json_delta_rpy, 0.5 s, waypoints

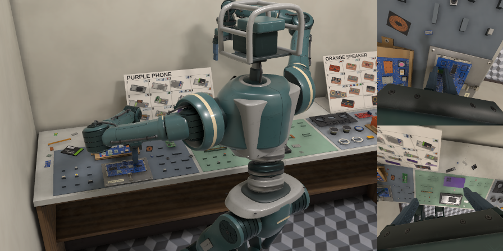R 447 -239 377, 0 0 -100, 0 -100 0, 110. L 427 247 30, 0 0 -100, -94 34 0, 14. Base. Camera -837 886 953, 71 -51 -48, -58 -81 1

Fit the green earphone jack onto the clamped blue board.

{"left": {"position": {"x": 0.1, "y": -0.1, "z": -9.4}, "rotation": {"roll": -0.1, "pitch": 0.0, "yaw": 0.0}, "grip": 0.00}, "base": {"forward": -0.2, "left": 0.1, "turn_left": 0.0}}
